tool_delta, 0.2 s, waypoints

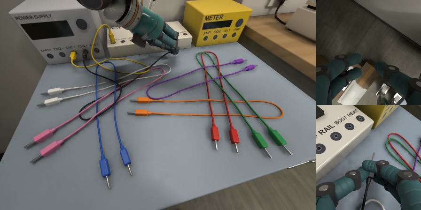R 38 194 372, 62 67 42, 74 -32 -59, 0, tips 0 -7 144, 12 -1 143, -12 13 148. L -496 -2 148, -33 94 5, 66 20 72, 18, tips 0 18 146, 12 -18 147, -12 -17 147. Base. Head -15 52. Camera 236, 0 79 61, 100 0 0

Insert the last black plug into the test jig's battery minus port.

R507504493500500500500t500509496i500498499m500481492 L500500500500500500499t500500500i500499500m500500500 E501500
